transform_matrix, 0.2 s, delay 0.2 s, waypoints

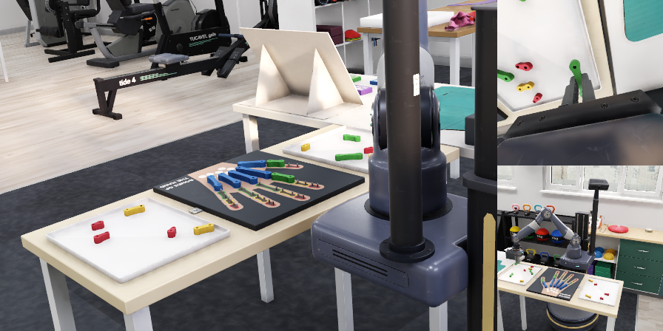R 384 -412 847, 0 0 -100, 0 -100 0, 10. Base. Camera -728 968 1375, 75 -57 -32, -63 -77 -10
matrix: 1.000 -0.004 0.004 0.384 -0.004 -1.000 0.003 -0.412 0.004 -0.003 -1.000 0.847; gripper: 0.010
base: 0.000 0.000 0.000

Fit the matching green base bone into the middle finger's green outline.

matrix: 1.000 0.009 -0.003 0.393 0.009 -1.000 0.004 -0.330 -0.003 -0.004 -1.000 0.865; gripper: 0.000
